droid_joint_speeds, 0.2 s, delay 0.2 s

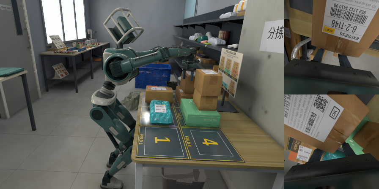R joints 107 -15 -111 36 120 -92 2, 544 66 946, -3 -5 -100, 71 -70 2, 59. L joints 97 38 -86 70 85 -93 -57, 599 275 944, 17 5 -98, -99 -2 -17, 43. Torso joints 292. Base. Camera 261 -1363 1307, -5 94 -34, 100 6 3

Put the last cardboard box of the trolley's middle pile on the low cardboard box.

[0.10, 0.26, 0.03, 0.49, -0.01, 0.11, 0.19, 0.32, 0.00, 0.08, 0.01, 0.03, -0.02, 0.01, -0.05, 0.50, 0.000, 0.000, 0.000, 0.00]
